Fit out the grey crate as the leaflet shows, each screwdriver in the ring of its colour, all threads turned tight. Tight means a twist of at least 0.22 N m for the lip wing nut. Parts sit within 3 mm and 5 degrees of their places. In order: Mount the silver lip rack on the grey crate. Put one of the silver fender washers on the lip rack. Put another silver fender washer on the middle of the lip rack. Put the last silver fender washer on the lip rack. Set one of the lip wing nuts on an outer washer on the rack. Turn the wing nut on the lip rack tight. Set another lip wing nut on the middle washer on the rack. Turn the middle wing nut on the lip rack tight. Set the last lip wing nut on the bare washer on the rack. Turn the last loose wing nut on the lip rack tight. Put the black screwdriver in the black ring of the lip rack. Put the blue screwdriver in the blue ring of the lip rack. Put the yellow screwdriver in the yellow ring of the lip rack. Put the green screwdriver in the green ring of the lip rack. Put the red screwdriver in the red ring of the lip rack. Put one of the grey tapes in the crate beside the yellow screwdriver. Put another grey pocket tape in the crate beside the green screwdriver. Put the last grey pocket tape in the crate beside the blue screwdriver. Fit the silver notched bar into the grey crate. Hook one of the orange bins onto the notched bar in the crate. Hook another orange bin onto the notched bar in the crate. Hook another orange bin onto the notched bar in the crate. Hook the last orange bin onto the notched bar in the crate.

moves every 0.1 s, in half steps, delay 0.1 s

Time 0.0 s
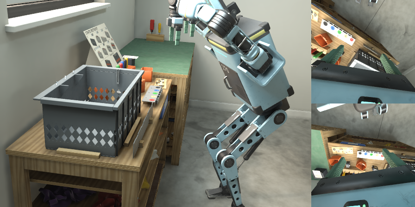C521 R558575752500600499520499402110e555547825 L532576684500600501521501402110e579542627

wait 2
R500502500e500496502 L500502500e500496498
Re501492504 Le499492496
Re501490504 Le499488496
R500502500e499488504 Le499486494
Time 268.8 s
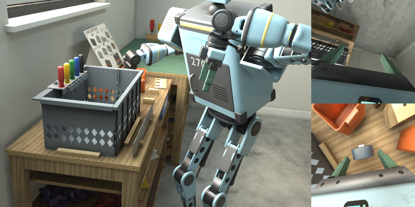C521 R463659718473596512543500590085e545592743 L549580518479598501498500400110e630537487

R492524503
R498510500
R500502500
R500500500500500500467
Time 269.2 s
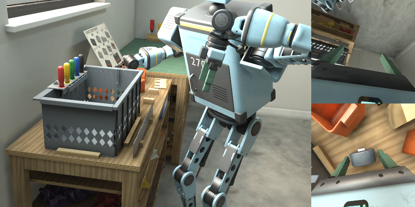C521 R461664719473596512543500590085e544594743 L549580518479598501498500400110e630537487

hold
R500500500
hold
hold
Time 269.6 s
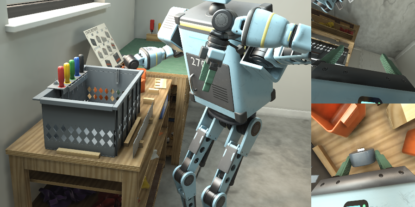C521 R461664719473596512543500590067e544594743 L549580518479598501498500400110e630537487

hold
R500472498
R499440496
R494406487
R493388477
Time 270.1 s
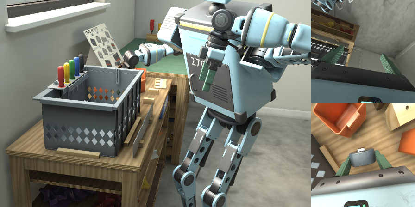C521 R461652717473596512543500590067e544590745 L549580519479598501498500400110e630537487

R490376469e477478511
R489376465e465486507
R489374463500498500500e452482506
R487376461
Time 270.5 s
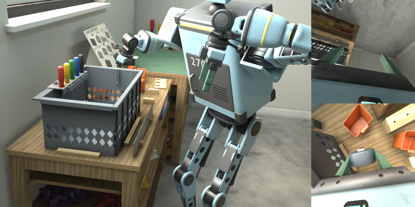C521 R459626710473596512542501591067e536585746 L549580518479598501498500400110e630537487

R486378453500498500500
R483386446500496500500e413450501
R476402424500494500500e397434495
R471426403500494500500
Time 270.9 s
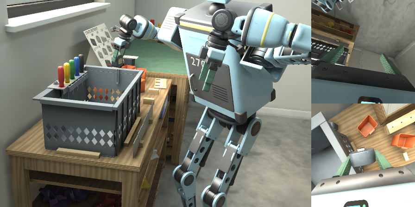C521 R455602698473596511539501592067e518575746 L549580519479598501498500400110e630537487

R468456389500492500500
R464478380498490500500
R466494375498490500500
R466500375498492500500
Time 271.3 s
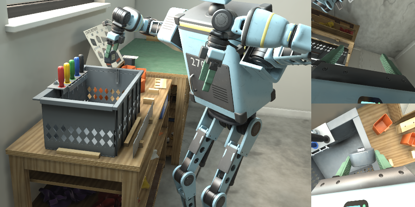C521 R449596676473596509534501594067e498566740 L549580518479598501498500400110e630537487

R466502377498492500500
R466504375498490500500
R466504375500490500500
R464504376498490500500
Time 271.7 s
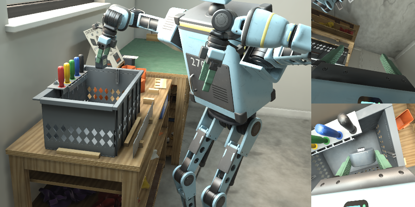C521 R441597646473596507527501596067e473549717 L549580518479598501498500400110e630537487

R464504374498490500500
R464504374498490500500e449470386 Le498500500
R462506374498490502500e459480384
R460512378498492502500
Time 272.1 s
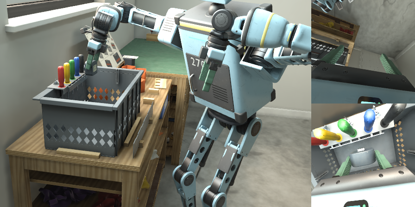C521 R433598619473596504520501598067e461542692 L549580518479598501498500400110e630537487

R460524396498494500500
R461538418498494500500
R470538451
R482534482
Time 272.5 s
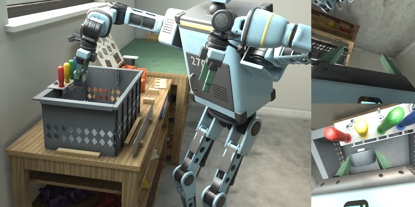C521 R425605601473596503517502599067e458542673 L549580518479598501498500400110e630537487

R492520499
hold
hold
hold
R498500502
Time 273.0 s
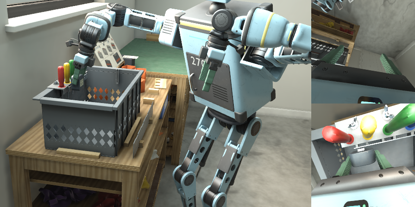C521 R424607600472596502517502599067e457543673 L549580518479598501498500400110e630537487

R494500503
R492502503
R492504503502500500500
R492506503
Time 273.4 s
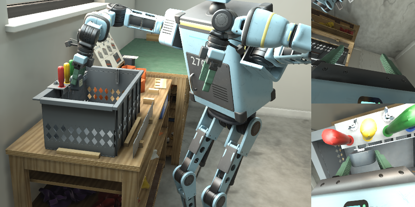C521 R423608601472596503517502599067e457544673 L549580518479598501498500400110e630537487

R496506502
R498508500
R498510500
R498510500e499496494
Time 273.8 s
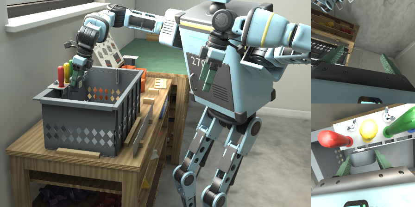C521 R423610601473596503517501599067e457544672 L549580518479598501498500400110e630537487

R498510500e502488498
R500498500500500500500e500502500
Re501502504
hold
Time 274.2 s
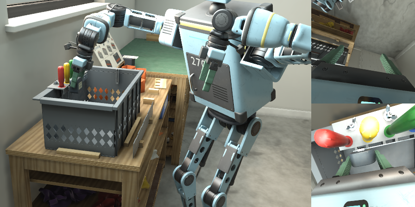C521 R422610601473596503517502599067e457544672 L549579518479598501498500400110e630537487

hold
hold
hold
R498498500500500502500
R500502500
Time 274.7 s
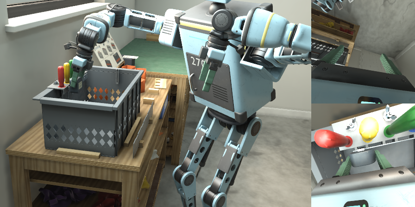C521 R423611601473596503517502599067e457544672 L549580518479598501498500400110e630537487

R500506500
R500510500
R500510500
R500508500e501490496
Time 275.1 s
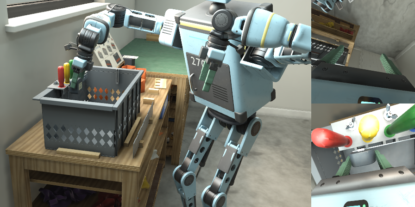C521 R423612601472596503517501599067e457544672 L549580518479598501498500400110e630537487

R500510500e501490496
R500508500e502492498
R500510500
R500508500
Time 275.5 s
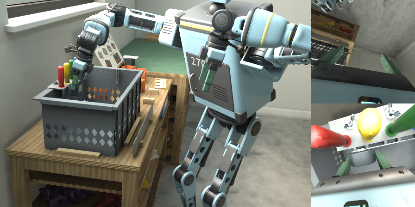C521 R423615601472596503517502599067e457543671 L549580518479598501498500400110e630537487

R500512502
hold
R500498500
hold
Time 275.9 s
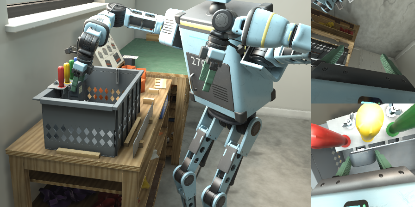C521 R423616601472596503517502599067e457543671 L549580518479598501498500400110e630537487

hold
hold
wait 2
R500500500500500500510
R500500500500500500507
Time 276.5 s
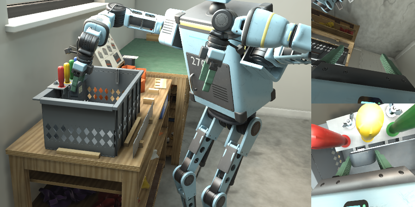C521 R423616601472596503517502599071e457543671 L549580518479598501498500400110e630537487

hold
hold
R504488499
R510464499
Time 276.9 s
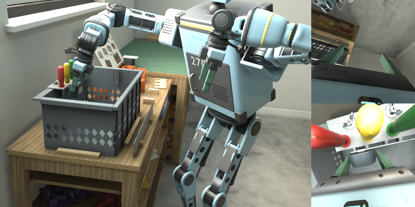C521 R423615601472596503517501599074e457543671 L549580518479598501498500400110e630537487

R519440510500502500500
R526428533500506500500
R534434564500520500500
R542456595500540500500e515486583
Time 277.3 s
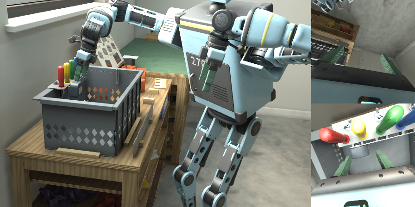C521 R428601608472596505523502597074e460536679 L549580518479598501498500400110e630537487

R549478617500560500500e518504590
R554496624500580500500e519514588
R556502626502592500500
R559510628502598500500
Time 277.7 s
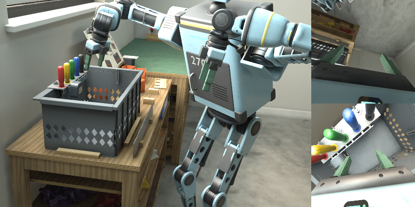C521 R440599634479596518570502571074e465538699 L549580518479598501498500400110e630536487

R560510625502600500500
R560510625502600500500e544548593
R560510623502598500500e555564596
R560508621502600500500
